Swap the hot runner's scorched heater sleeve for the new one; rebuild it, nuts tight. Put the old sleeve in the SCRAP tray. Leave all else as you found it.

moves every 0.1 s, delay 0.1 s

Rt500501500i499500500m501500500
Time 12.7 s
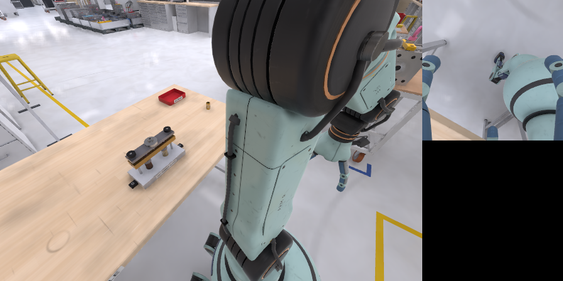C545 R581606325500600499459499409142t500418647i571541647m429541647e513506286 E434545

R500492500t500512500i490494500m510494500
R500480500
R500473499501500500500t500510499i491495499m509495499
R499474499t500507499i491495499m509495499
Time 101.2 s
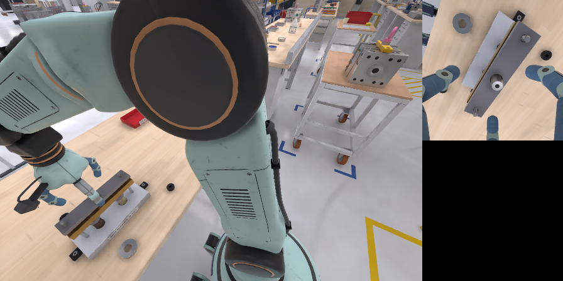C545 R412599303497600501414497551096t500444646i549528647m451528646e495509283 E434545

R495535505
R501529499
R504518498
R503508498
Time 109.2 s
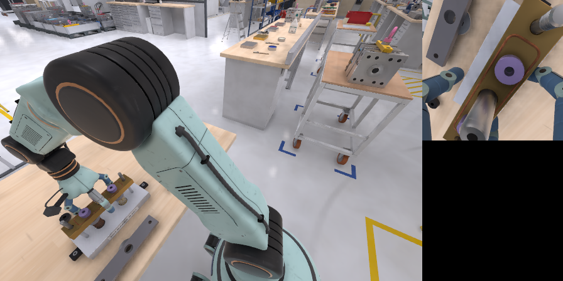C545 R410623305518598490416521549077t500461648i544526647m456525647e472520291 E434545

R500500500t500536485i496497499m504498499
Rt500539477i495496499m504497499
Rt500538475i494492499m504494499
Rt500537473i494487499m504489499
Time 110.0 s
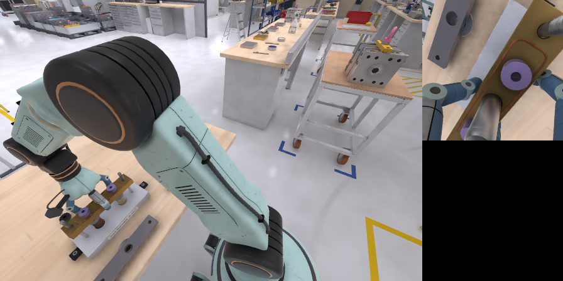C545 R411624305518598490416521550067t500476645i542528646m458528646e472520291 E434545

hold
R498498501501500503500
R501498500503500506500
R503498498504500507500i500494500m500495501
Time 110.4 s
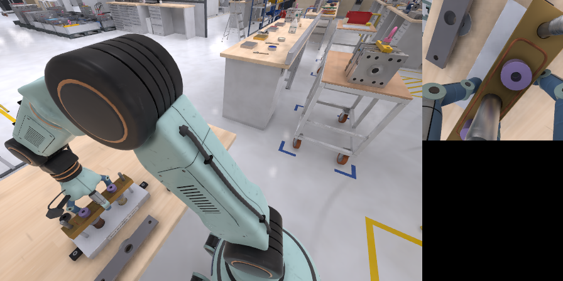C545 R411624305514599491415516550067t500477644i542529646m458529646e474518290 E434545

R504498498504500506500i500489500m499490501
R502496499502500504500i499481500m499482501
R499495501i496475499m503475500
R498493501t500531475i490472498m508473499
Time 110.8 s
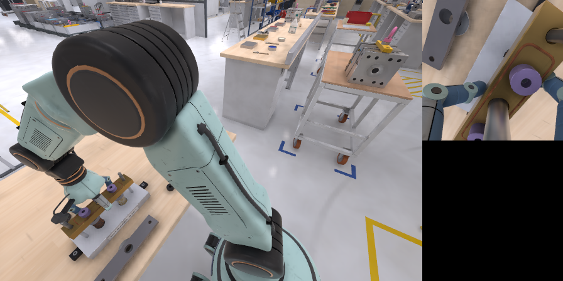C545 R413624304509599495414510551069t500482641i543535647m457535647e479516288 E434545

R499490501i487470497m512471497
R499488501
R499486501
hold
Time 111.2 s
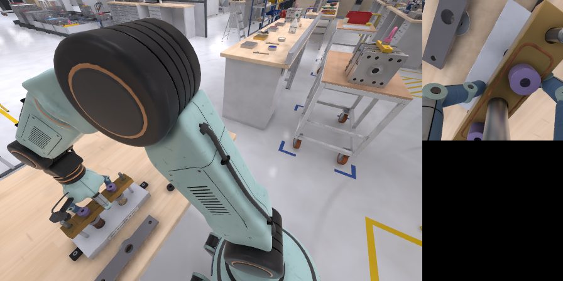C545 R413622304509599494414510551068t500482641i542534647m458534647e479515288 E434545

R499486501
hold
hold
R499490500501500501500
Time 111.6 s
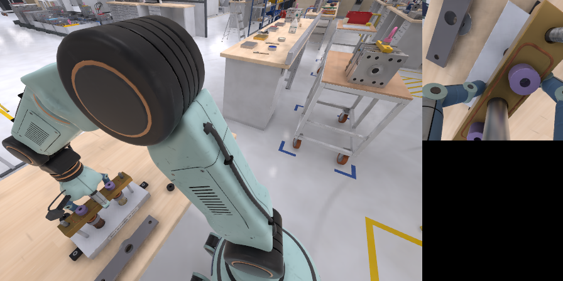C545 R412620304509599494414510551068t500482641i542534647m458534647e480515288 E434545

R499485500
R499479500501500501500
R500474501501500501500
R500472501
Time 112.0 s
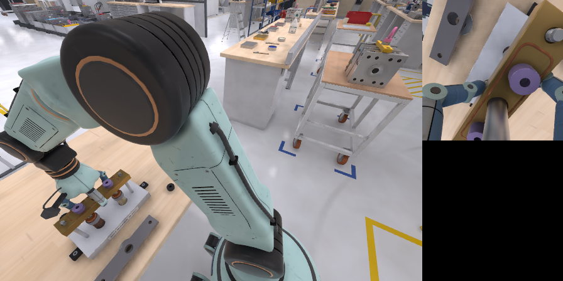C545 R412614304508600496414509551068t500482641i542534647m458534647e483513287 E434545

R500471500501500501500
R499471500
R500471500
R502472498
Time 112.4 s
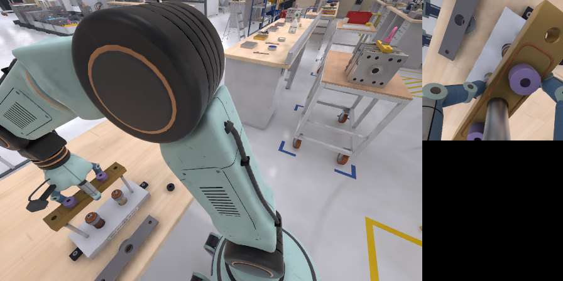C545 R412604304508600496414508551068t500482641i542534647m459534647e487512286 E434545

R506473494
R511479487
R517485481
R525492472
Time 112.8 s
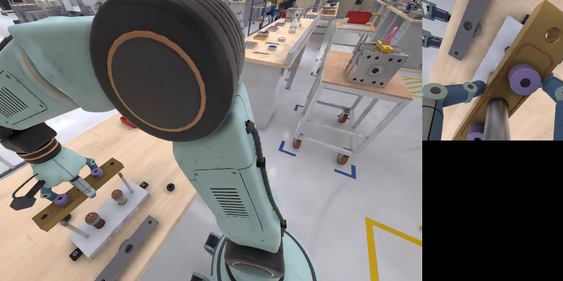C545 R417597299508600496414508551068t500482641i542534647m459534647e493509283 E434545

R530500466
R530515466500499500500
R527528469
R521538475
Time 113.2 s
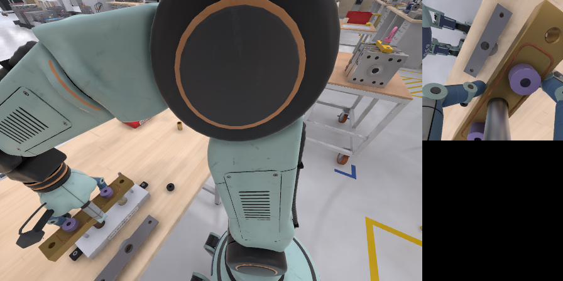C545 R427603286508600497414508550068t500482641i542534647m459534647e502507281 E434545

R516543481
R513547486
R509545491
R505543495
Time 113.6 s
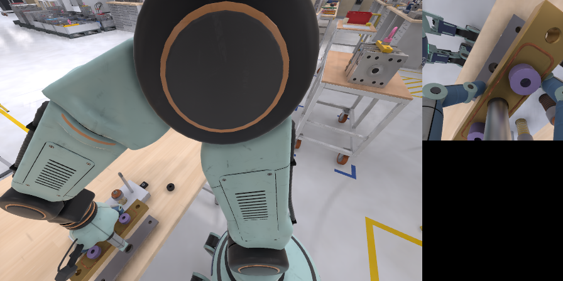C545 R435627278508600497414509550067t500481641i541534647m459534647e496508281 E434545

R501535499
R500525501
R500514501
R500507500
